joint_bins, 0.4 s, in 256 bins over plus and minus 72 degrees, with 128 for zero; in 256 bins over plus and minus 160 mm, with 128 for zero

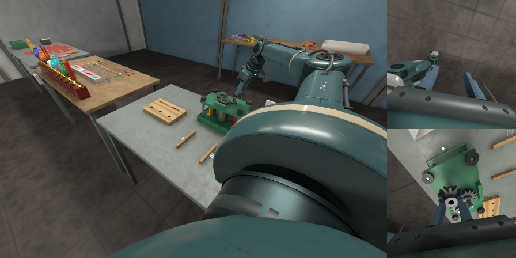R joints 26 95 -33 51 107 -73 146, 329 -761 1029, 29 -4 -96, 16 99 1, 29. L joints 86 88 -57 124 107 -115 -49, 299 381 1149, 0 1 -100, 100 2 0, 60. Torso joints 445. Base. Head -52 41. Camera 81 -66 1381, 47 -59 -66, -78 -62 0

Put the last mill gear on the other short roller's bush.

141 111 146 118 97 116 125 1 128 128 128 128 128 128 128 140 128 128 128 128 128 128
